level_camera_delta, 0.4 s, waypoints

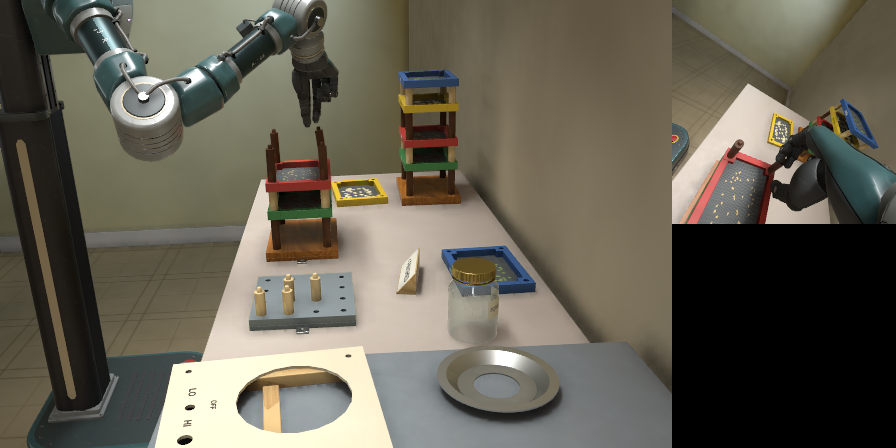R -61 229 1270, -1 100 0, 17 0 99, 24, tips 15 27 124, 24 66 125, 6 66 125, -10 39 65, -22 39 59. Base. Camera 469, -1 33 94, 100 4 0

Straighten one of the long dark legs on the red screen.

R515503525500500499501t500499500i500500500m500500500r500501500l500500498 B501500500
